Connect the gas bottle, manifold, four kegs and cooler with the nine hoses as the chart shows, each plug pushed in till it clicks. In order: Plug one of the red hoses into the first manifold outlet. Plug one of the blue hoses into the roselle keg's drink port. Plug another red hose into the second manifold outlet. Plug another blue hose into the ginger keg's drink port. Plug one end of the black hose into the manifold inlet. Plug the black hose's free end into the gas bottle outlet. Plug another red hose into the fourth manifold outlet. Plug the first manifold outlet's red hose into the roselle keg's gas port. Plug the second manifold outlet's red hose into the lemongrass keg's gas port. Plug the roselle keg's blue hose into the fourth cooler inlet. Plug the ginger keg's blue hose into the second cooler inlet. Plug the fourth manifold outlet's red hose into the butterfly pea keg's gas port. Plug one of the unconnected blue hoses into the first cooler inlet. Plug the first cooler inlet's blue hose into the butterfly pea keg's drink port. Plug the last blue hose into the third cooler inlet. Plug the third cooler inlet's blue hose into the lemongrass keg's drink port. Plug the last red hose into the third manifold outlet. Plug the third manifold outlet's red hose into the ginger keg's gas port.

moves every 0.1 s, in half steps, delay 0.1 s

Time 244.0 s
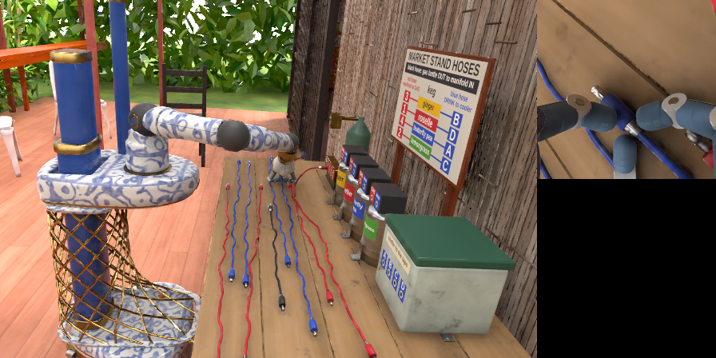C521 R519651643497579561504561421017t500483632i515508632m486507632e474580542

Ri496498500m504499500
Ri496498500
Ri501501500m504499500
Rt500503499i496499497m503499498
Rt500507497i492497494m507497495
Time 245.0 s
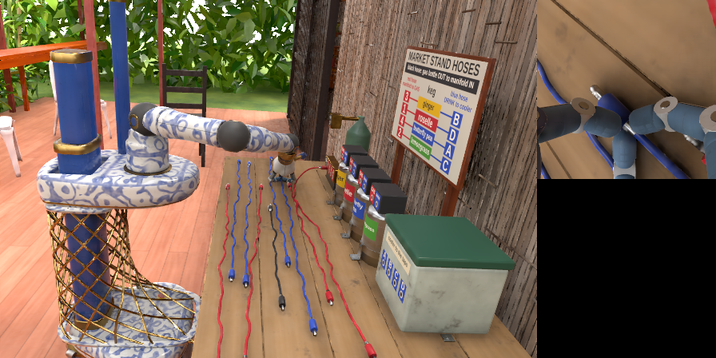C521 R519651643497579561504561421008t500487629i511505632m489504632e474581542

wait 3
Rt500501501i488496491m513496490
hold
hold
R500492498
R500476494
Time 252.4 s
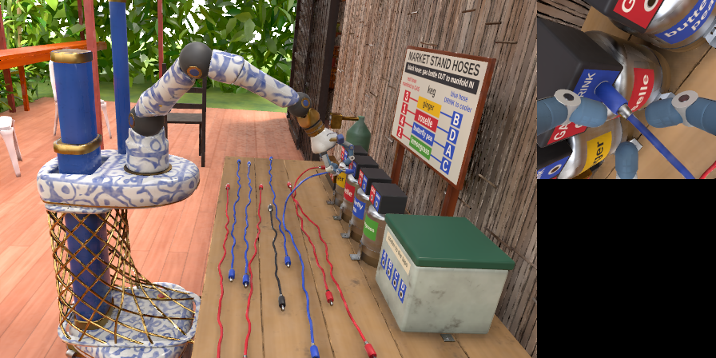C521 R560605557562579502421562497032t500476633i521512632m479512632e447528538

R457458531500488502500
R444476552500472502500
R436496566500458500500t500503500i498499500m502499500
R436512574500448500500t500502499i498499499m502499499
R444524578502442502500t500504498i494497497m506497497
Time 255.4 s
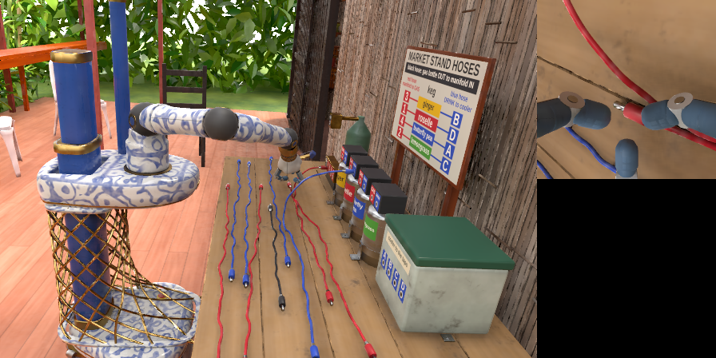C521 R528642627521579558474561425026t500478632i518511632m482511632e466565532

R499498524502536500500
R499500526500536500500
R497498528500536500500e505388602
R497500526500534500500e503424586
R497504524500532502500e509486538
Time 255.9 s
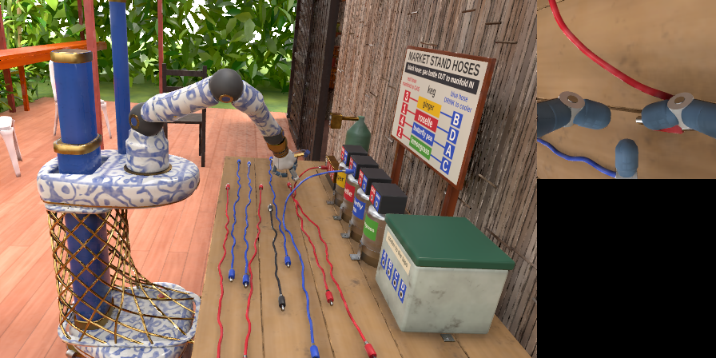C521 R528642633537579550454562436026t500478632i518511632m482511632e467545547

R501514516500522500500e516530497
R502524506
R500530500500504500500
R500530498
R500524500
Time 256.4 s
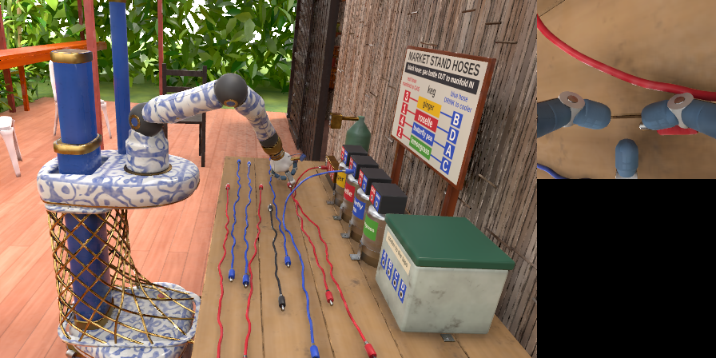C521 R528648635542579544445561443026t500478632i518510632m482511632e471550550

R500518500500498500500i501501500m499500500
R496514498500486500500i500504501
R494506496500472500500
R490506494500464500500m499502501
R494502494500462500500e490412630
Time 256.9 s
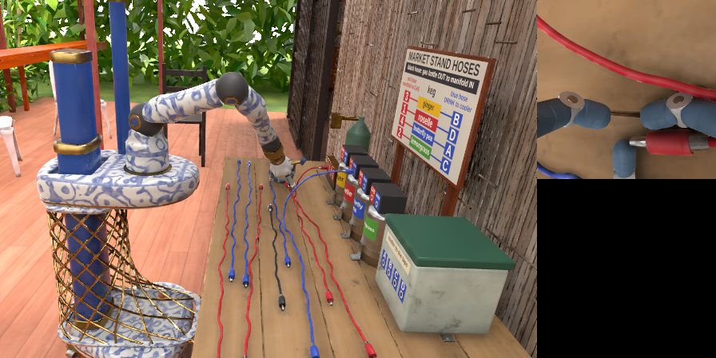C521 R526651635536579549453561436026t500478632i518509632m481509632e471548553

R498500492500460498500i501503502m499504502
R498500488500460500500i501504502
R495500480500460502500m500504501
R495502478500460500500m500504501
R493502476500460500500i501503502m500504501
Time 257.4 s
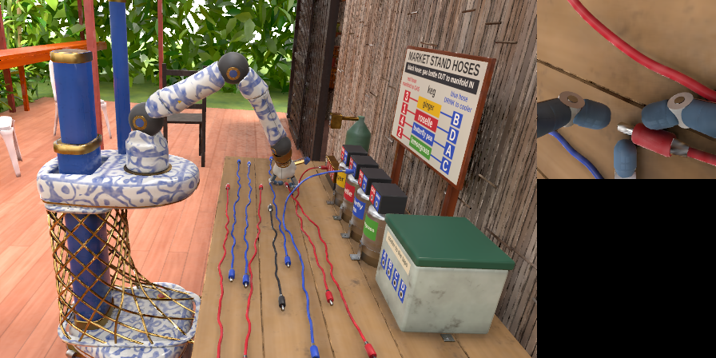C521 R524651632517579559479561424027t500478632i518511632m481510633e470535575

R493502472500460500500i502502502
R497504472500460500500
R501504472500462500500
R501504478500474500500i501502500
hold
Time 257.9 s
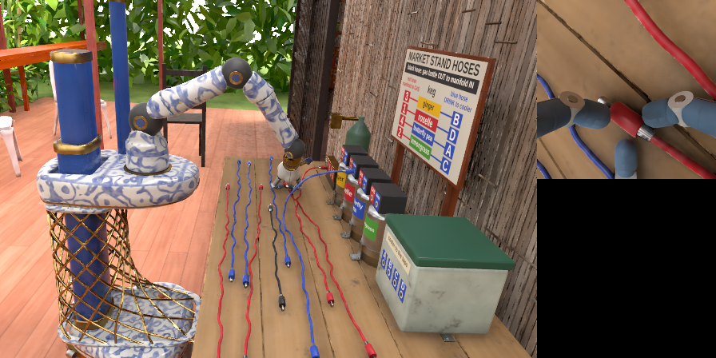C521 R523651625496579561506561421027t500478632i519510633m481510633e473539576

Ri500503500m500504501
hold
R502502498
R504502492m500505501
R506502486t500501500i498501500m502502500
R504504488t500505500i495498500m504499500
Rm504498500
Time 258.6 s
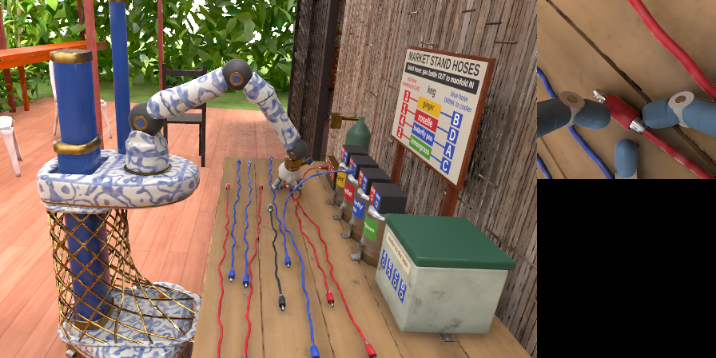C521 R523651623494579561507561421027t500478632i519511633m481510633e473540575

R502504500t500504500i495498500m504498500
Rt500504500i495498500m505499500
Ri495498500m505499500
Rt500498500i495498500m505499500
Rt500498500i500500499m505498500
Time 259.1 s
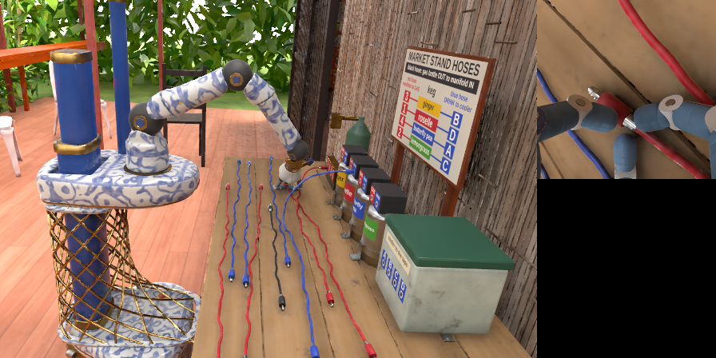C521 R523651623495579561507561421014t500484633i513507633m488507633e473541575

Rm504498500
Ri502502500m504498500
Rt500503499i496499498m502499498
Rt500504498i494497497m503499496
hold
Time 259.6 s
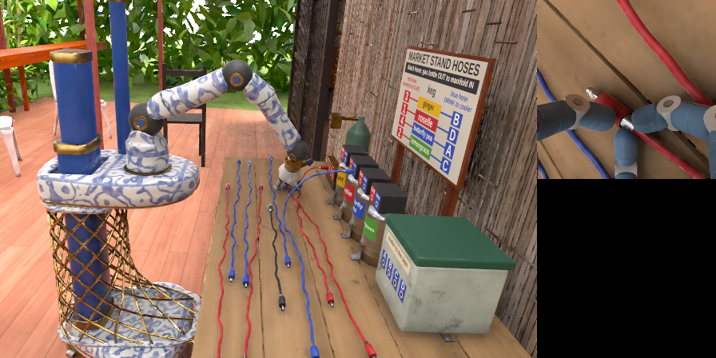C521 R523651623495579561507561421011t500483632i512506632m491505632e473541575

Rm504498497
R500502500t500503499i495498497
Rt500503499i494497497m505498497
Rt500503499i493497496m506497496
R500504502
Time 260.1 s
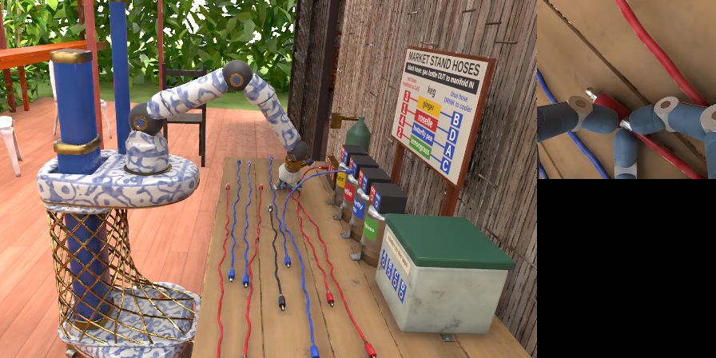C521 R523651622495579561507561421009t500484631i511505632m490505632e473541575

Rt500505499i492497495m508497495
hold
Rt500506498i491496494m509496494
Rt500506497i490495493m510495492
hold
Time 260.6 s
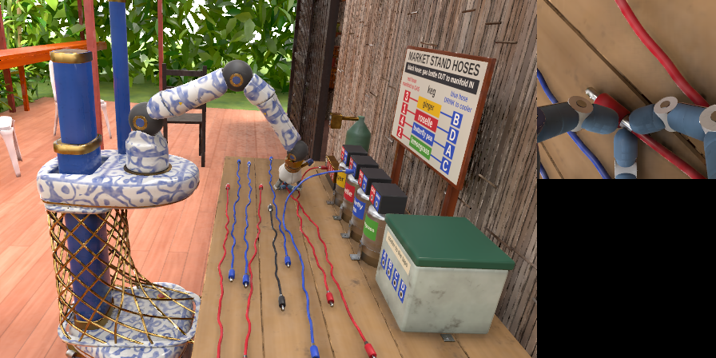C521 R523651622495579561507561421009t500485631i511505632m491505632e473541575

R500502502t500507497i488495492m511494491
R500492500
R502478496t500503500i488496493m512496492
R502460492
R502448490500502500500t500502501i488496492
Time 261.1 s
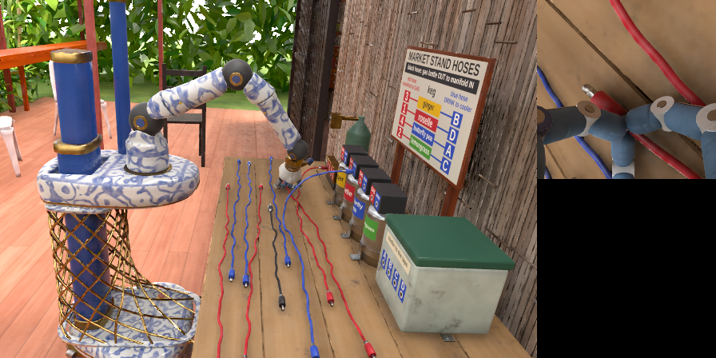C521 R523648622495579561507561421003t500491628i510503632m490502632e472538575

R500442490500518500500m513496491
R498442490500538500500t500503500i487496491
R502450500500552500500
R510462514502558500500i487495491m514495491
R519474525502560500500
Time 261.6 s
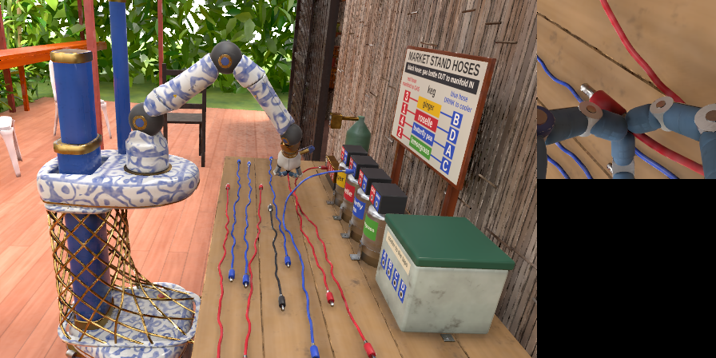C521 R524636620510579560488561422002t500492628i509503633m490503633e463527574

R521482531500562500500
R523488533500562500500
R523490533500560500500
R519492527500552500500e494496504
R513496524500542500500e491492536
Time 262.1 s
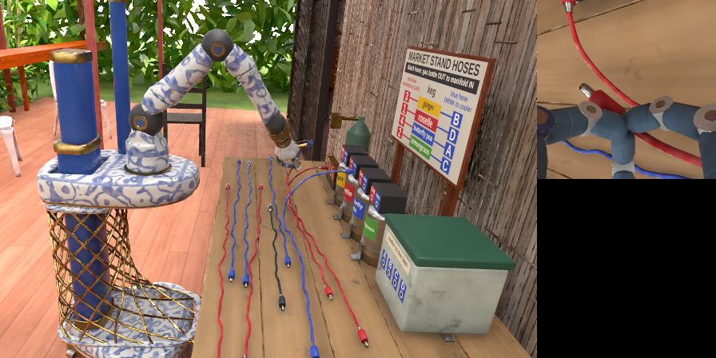C521 R531631627540579547449562440002t500492629i510502633m491502634e457520578

R513496520500534500500e485488581
R517494523500536500500
R525492529500548500500
R531492533498558498500
R535494537498560498500
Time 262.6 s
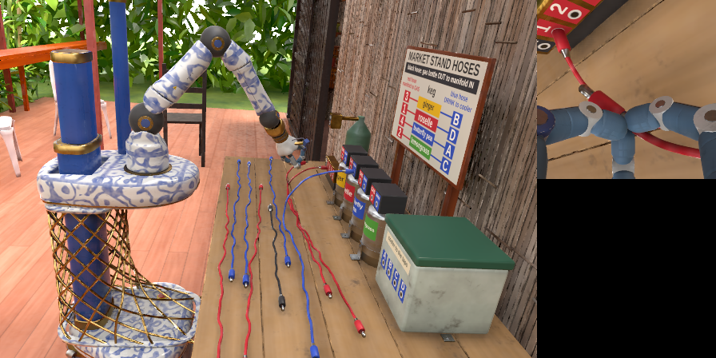C521 R535631632553580529429561464002t500492629i510502633m491502634e453518597

R541500537500556498500
R547512529500544498500e499548584
R549520522498528498500e518548549
R542522513498514498500e525540525
R530518505e520528513
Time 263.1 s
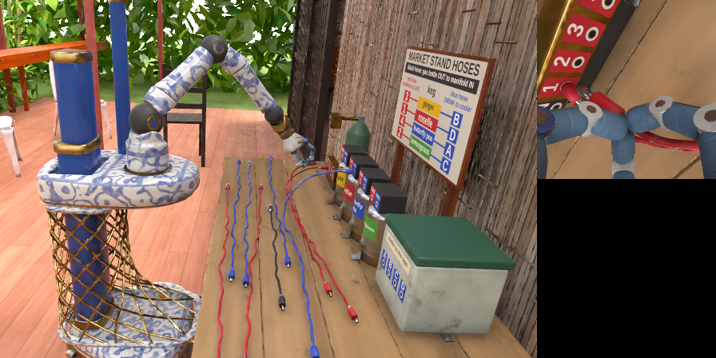C521 R546633639560580504420560496002t500492629i510502633m491502634e451527621

R514510502e510514508
Re502504504
R500498502500500498500
hold
hold
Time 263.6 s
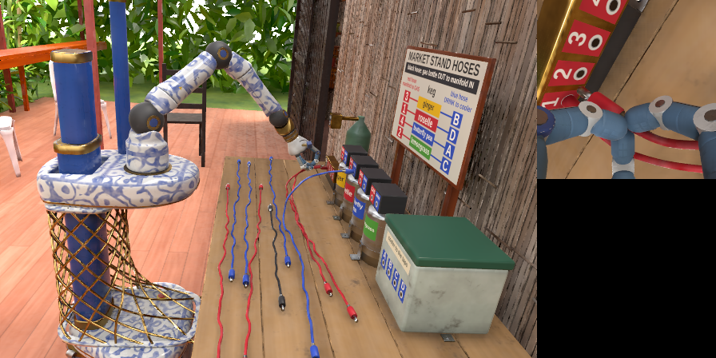C521 R550635640561579502421561497002t500492629i510502633m491502634e453531623

Rt500504499i486495490m514495490
R504502498
R512510498
R520516495m515495489
R520516495t500504498i485495489
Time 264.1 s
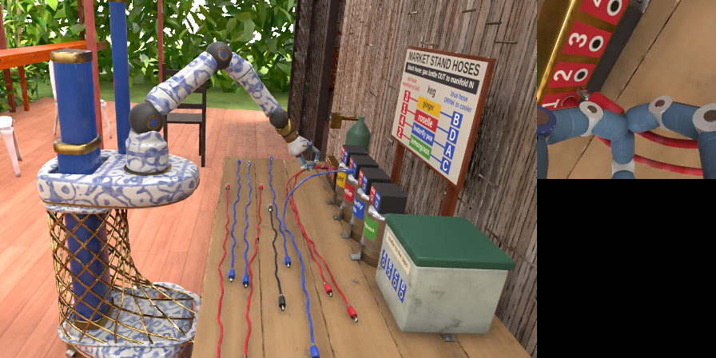C521 R551636639561579502421561498002t500492629i510502634m491502634e454532623

R516514497
R512510502
R510506504
R508504504
R506504504
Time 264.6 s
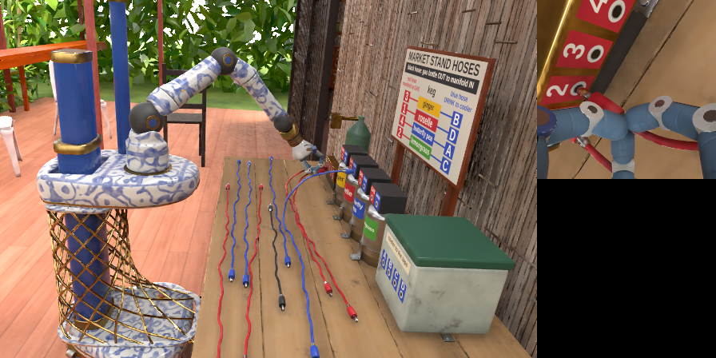C521 R555640639561579502421561497002t500492629i510502634m491502634e458535622

R506504504
R506502502
R504498504
R502494506
R500490508
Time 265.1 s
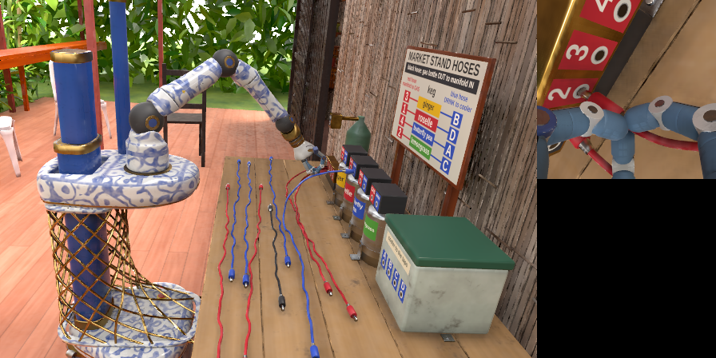C521 R556640640561579502421561497001t500493629i509502634m491502634e459537622

R502488508m515494489
hold
hold
hold
hold
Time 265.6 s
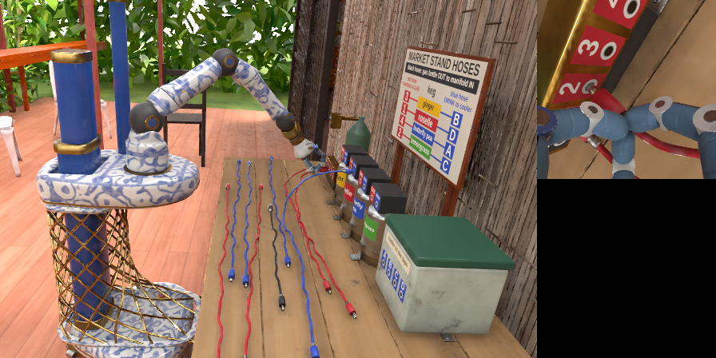C521 R557639641561579502421561498001t500493629i509502634m491502634e459536622

R506498502
R510496502
R516496499
R520498499
R520500499
R520498499
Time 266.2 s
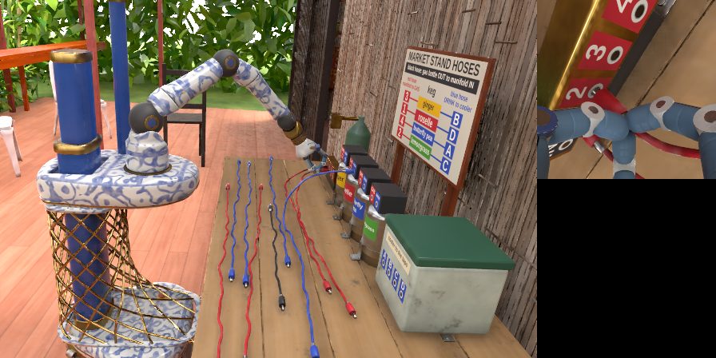C521 R558638641561579502421561497001t500493629i509503634m491503634e461537620

R522498499
R524498499
R522498499
R518500499
R516498500
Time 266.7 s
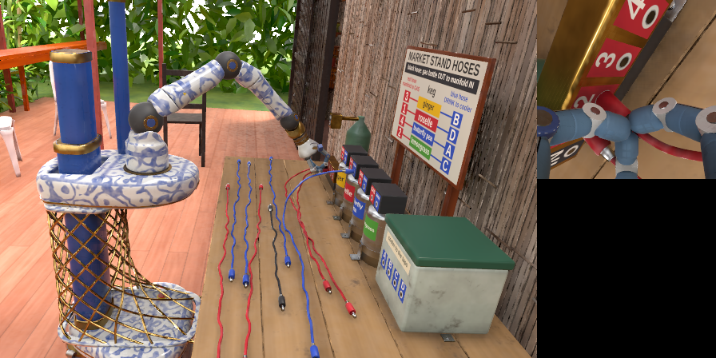C521 R561638642561579502421561497002t500494629i510505634m491505634e463538618

Rm515491488
hold
hold
R506498498t500500499i487492491m513492490
R498498496t500493502i496498495m503497494
R496500498t500485504i507504498m492504498
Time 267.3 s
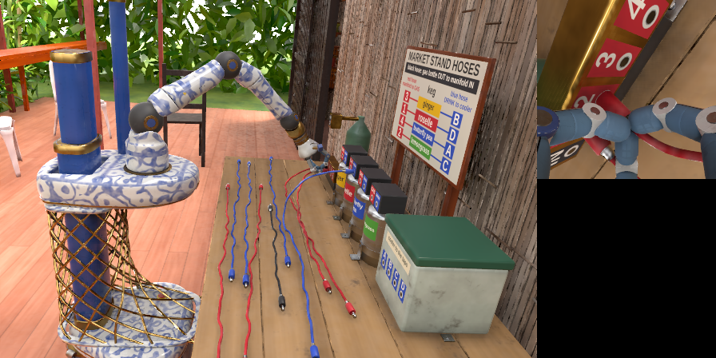C521 R560638642561579502421561497002t500494629i509505634m491505634e462538619

R496498498t500483505i511508499m489507499
R492498498t500487503i513508500m488508500
R490500500i508505501m489508501
R490500502t500498499i503502500m491507500
R492498500m492506501
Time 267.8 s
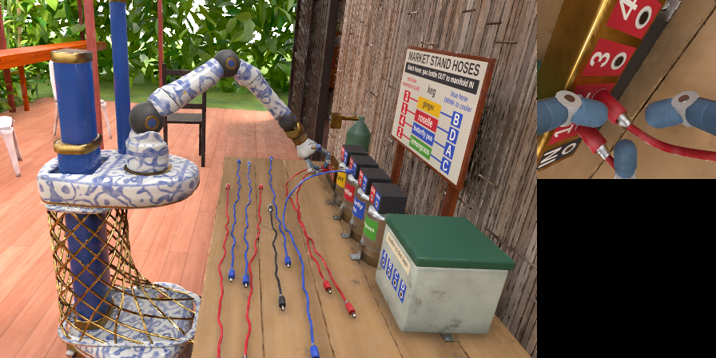C521 R559638641561579502421561498031t500476633i521512632m481510631e461537620

R492494500m494505502
R490488500
R488474502
R484460505m501499501
R470454515500494500500m504497500
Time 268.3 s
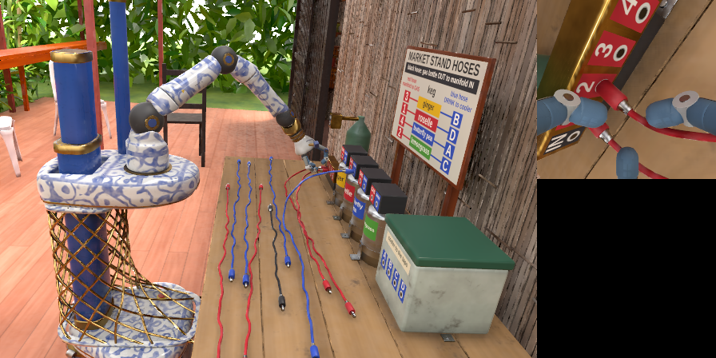C521 R556633642562579502421562498036t500476632i521512632m474516633e457532619

R453458529500484500500
R438474550500468500500m504497499
R428492564498454500500t500502500i498499500
R430504570498446500500t500500499i499499500
R438508572500442500500t500503499i496497498m504497498
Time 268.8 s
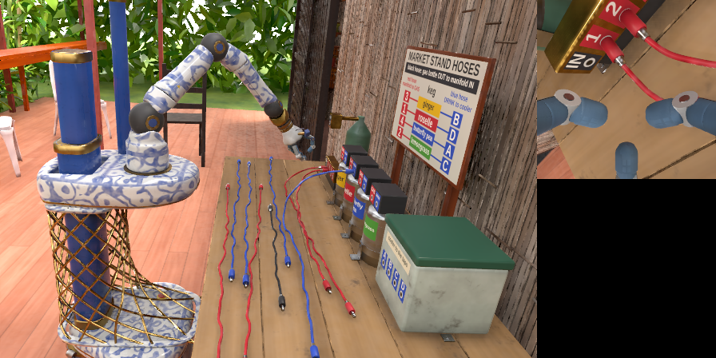C521 R540627656558579520426562473031t500477632i520512632m479512632e450523616

R450512576500440502500t500500501i500499500m501500500
R460514579500440502500t500502499i496498498m504498498
R462512577502440500500t500501501i500500501m501500501
R458510573502440500500t500501499i498499499m502499499
R452510572502440500500t500504498i495497497m506497497
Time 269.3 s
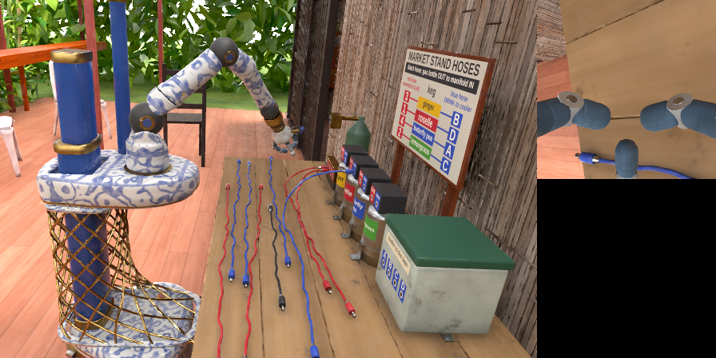C521 R527631677539580546451561437026t500478632i518510631m482510632e464529599

R452508572504440502500t500501500i499500500m500499500
R448512576504442502500t500503499i497498499m503498499
R450518574504446502500t500499502i503502503m497502503
R454530565502454500500
R468538549502466500500m497502502
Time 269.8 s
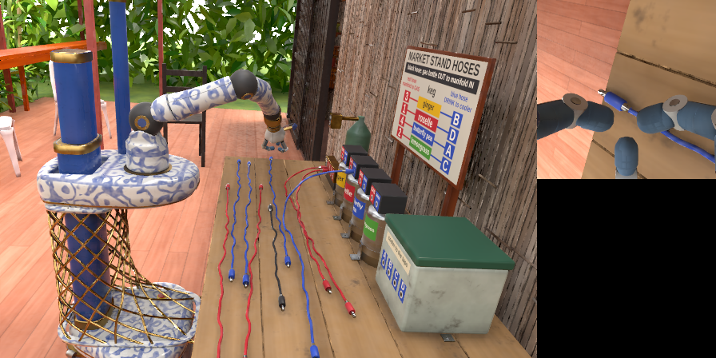C521 R514634695514579559483561423021t500480632i516509631m484509631e478549589

R479542529502480500500
R490538510t500499500
R498522502
hold
R500502500
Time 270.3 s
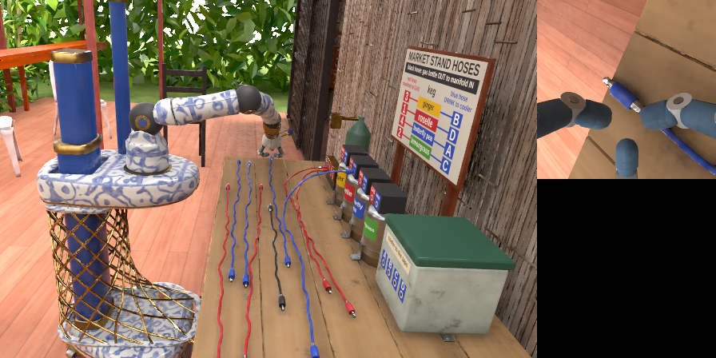C521 R510643701506579561493562421025t500479632i518510633m482511633e482562591

hold
R500502502t500501500m500499500
R500508512500498502500m501499500
R501518522500496502500
R501528524500494502500
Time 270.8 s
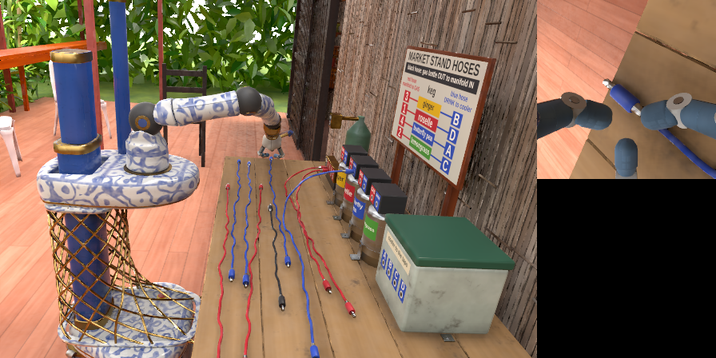C521 R510644702505579561493562422025t500480632i518510633m482510633e482563592

R501532516500494500500
R500528506
R500520502
hold
hold
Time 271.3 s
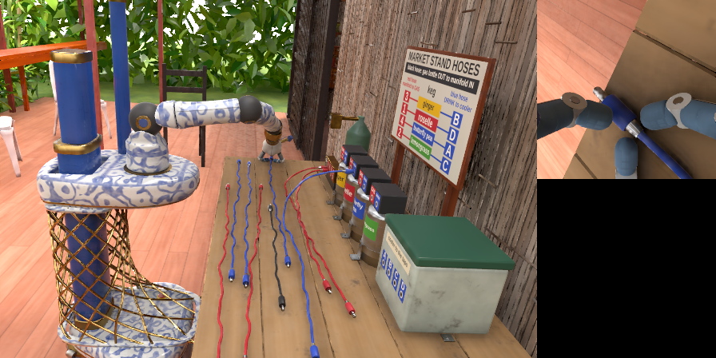C521 R510651705503579561496562421024t500480632i518510632m483509633e483571596

R500502500m500501500
Rt500505500i496498500m504498500
R500504500
Ri496498500m504498500
Rt500504500i496498500m505498500
Rt500499500i496498500
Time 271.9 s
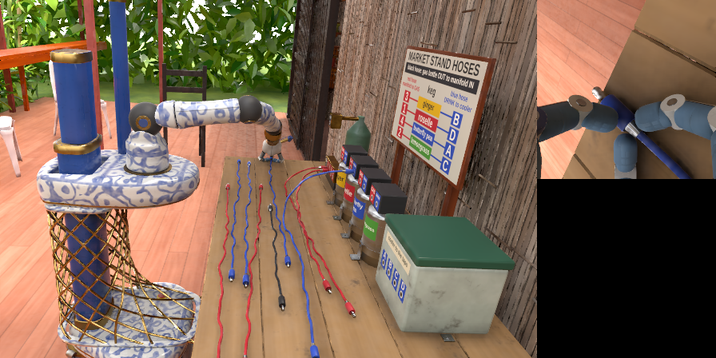C521 R510651705503579561496562421015t500484632i514507632m486507632e483571596

Ri496498500m504498500
Ri496498500m502499500
Rt500501500i498500499m502499499
Rt500505498i495498496m506498496
Rm507498495
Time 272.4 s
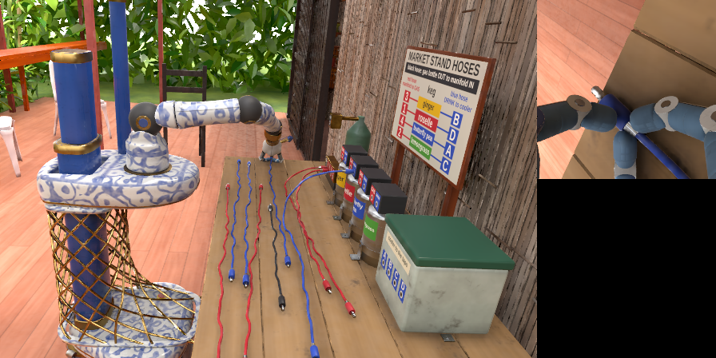C521 R510651705503579562496562421012t500483632i511506633m489505633e483571596

Ri494497495m507497495
hold
R500504500
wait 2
R500504500
Rt500501501i495498497m506498496
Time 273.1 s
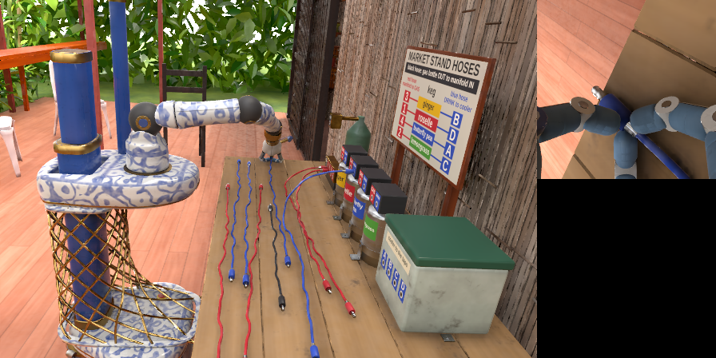C521 R510651705503579562496562421010t500486630i511506632m489505633e483571596

hold
hold
R500490498
R500474494
R500454490i494498497m506498496
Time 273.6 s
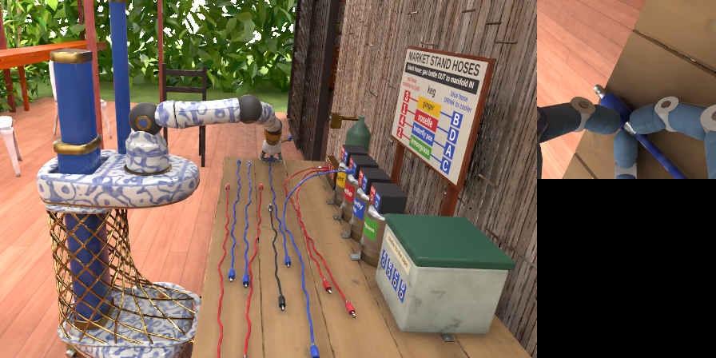C521 R510649705503579562496562421009t500486632i511505632m490505632e483570595

R500442486502502500500i493498496m507498495e493454480
R503430476500510502500t500502499m508498495
R505424462500518502500i492497495m509497494
R514434432500526500500t500503499i491497494
R525452401500532500500m510497493
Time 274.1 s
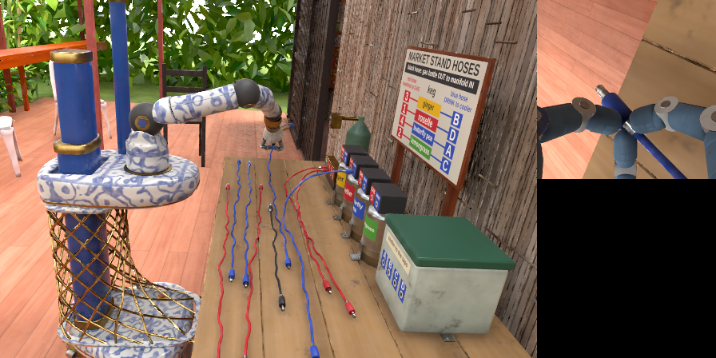C521 R511633698509578562488562423008t500487631i511505632m490505632e480557590

R530460383500538502500t500505497i490495493m510495493
R532462377498540502500t500506497i489495493m511495493
R532462377498542502500t500506496i488495492m512494492
R532462377498544502500t500506497i488494491m513494491
R532462377498546500500i488495491
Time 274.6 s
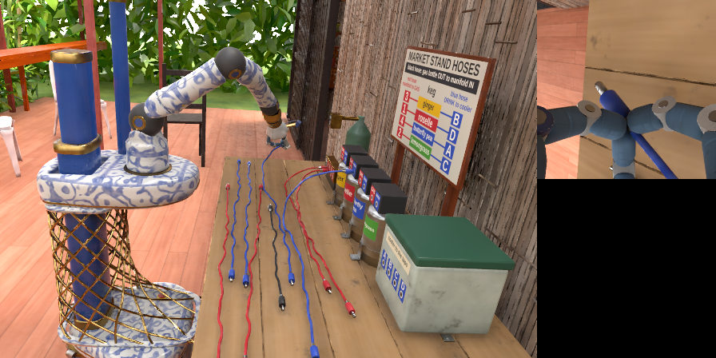C521 R521621663532578553458562434004t500492628i510504632m490503633e464527573

R532464377498548500500
R534462377498548500500t500503500
R534462377498548502500
R534462377500548502500i487495491m513495491
R534462377500546500500e446466502
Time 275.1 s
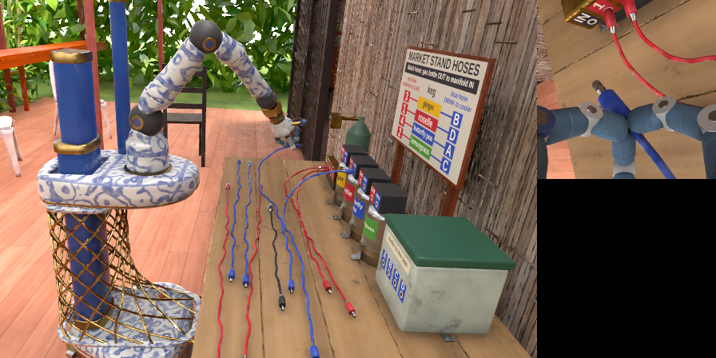C521 R529613633550579536435562455003t500492628i510504633m490503633e449514571

R532462377498546500500e452472504
R530460375498544500500e460478497
R526462375498542500500e464482491
R522464379498540500500e470486489
R531472397498534500500e490498490
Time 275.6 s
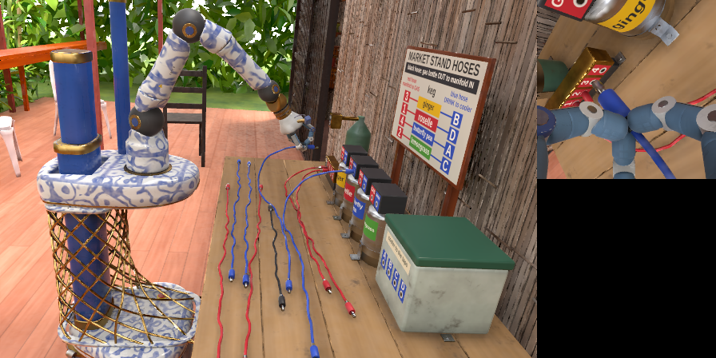C521 R537603600560579514423562484003t500492629i510504633m490503633e437507569

R545482417498526500500e514508490
R554506448498518500500e536520495
R555524474498512500500e548526502
R544528493e544524507
R530522499e532516505
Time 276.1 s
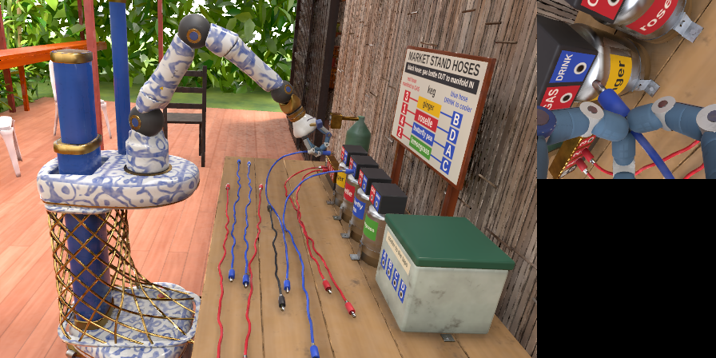C521 R549603584561579502421561498003t500493628i510504633m490503633e441511567

R514512502e516510503
Re506504504
hold
hold
hold
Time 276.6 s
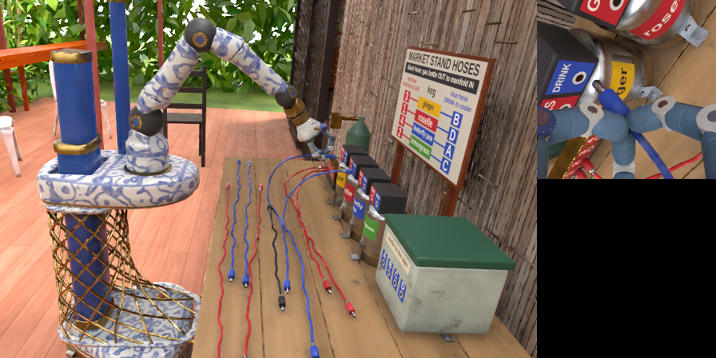C521 R551605584561579502421561498003t500493628i510504633m490503633e446513567

hold
hold
R512502508
R522504513
R522506515
R518502511
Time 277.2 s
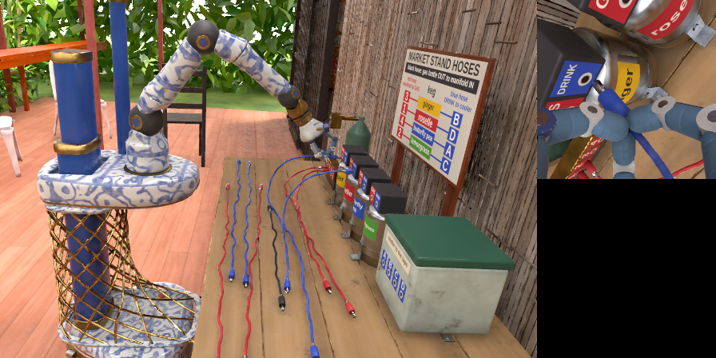C521 R555606586561579502421561497003t500493628i510504633m490503633e449515568

R514502510
R510506506
R508506504
R506504504
R506504504
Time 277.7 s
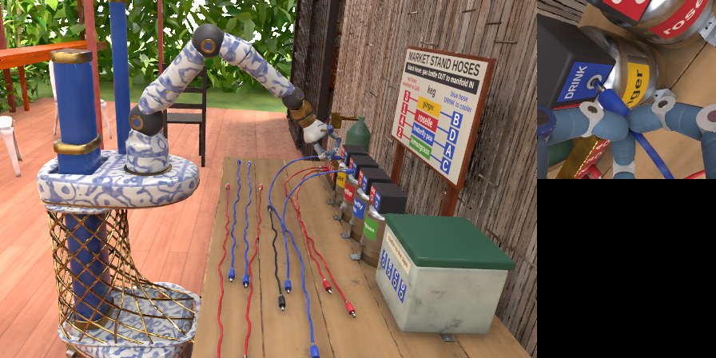C521 R558607588561579502421561497003t500493628i510504633m490503633e452517569

R504504502
R504504496
R506502490
hold
R502500496
